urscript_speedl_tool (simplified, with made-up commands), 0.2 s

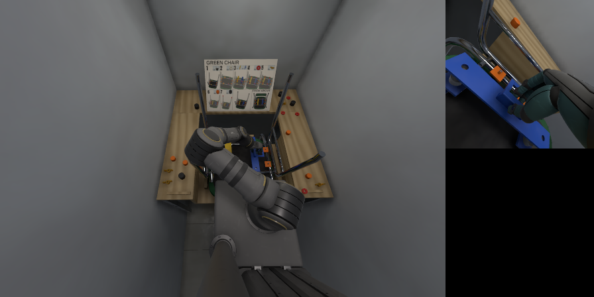R 187 768 389, 4 100 -5, 100 -4 0, 5, tips 13 29 104, 20 47 105, 5 48 105. Base. Head 0 62. Camera 912, 0 88 47, 100 0 0

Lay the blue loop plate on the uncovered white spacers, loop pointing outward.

speedl(in_tool([-0.004, -0.001, 0.017, 0.00, 0.00, 0.00]), a=5)
rq_move(255)
set_thumb([0.000, 0.000, 0.000])
set_index([0.000, 0.000, 0.000])
set_middle([0.000, 0.000, 0.000])
set_base([0.000, 0.000, 0.00])
set_head([0.00, 0.00])
